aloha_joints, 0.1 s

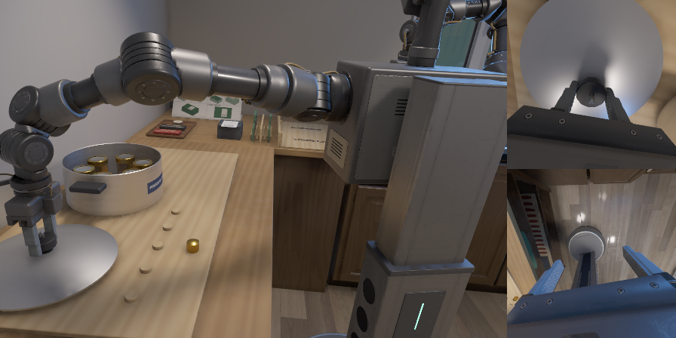R joints 139 28 -97 131 -71 43 -161, 353 -159 334, 0 0 -100, 0 -100 0, 110. L joints 62 118 -111 58 -55 34 -60, -62 846 68, 0 0 -100, 99 -14 0, 49. Torso joints 748. Base. Camera -723 521 508, 91 -16 -37, -14 -99 7
[1.087, 2.057, -1.933, 1.010, -0.961, 0.589, -1.043, 0.45, 2.428, 0.482, -1.694, 2.294, -1.232, 0.745, -2.815, 1.00, 0.748, 0.000, 0.000, 0.000]

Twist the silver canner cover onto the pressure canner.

[1.081, 2.059, -1.927, 1.012, -0.963, 0.590, -1.043, 0.33, 2.428, 0.483, -1.694, 2.295, -1.232, 0.745, -2.815, 1.00, 0.748, 0.000, 0.000, 0.000]
